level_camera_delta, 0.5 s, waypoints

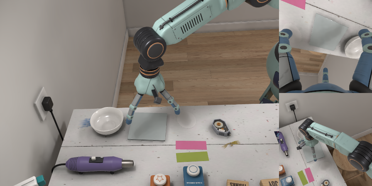R -28 658 696, -7 100 4, -96 -8 28, 142, tips 0 -94 139, 81 47 139, -81 47 139. Camera 1512, -6 65 76, 100 9 0

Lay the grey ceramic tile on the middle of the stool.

R488583496497482493500t500500500i500500500m500500500
